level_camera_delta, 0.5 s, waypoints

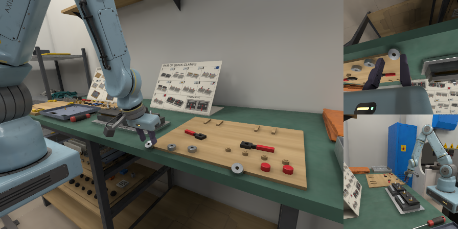R -104 228 540, 17 96 23, -81 0 58, 37. Base. Camera 267, -2 28 96, 100 6 0

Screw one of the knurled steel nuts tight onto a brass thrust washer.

R503518503500497500500 B500500500
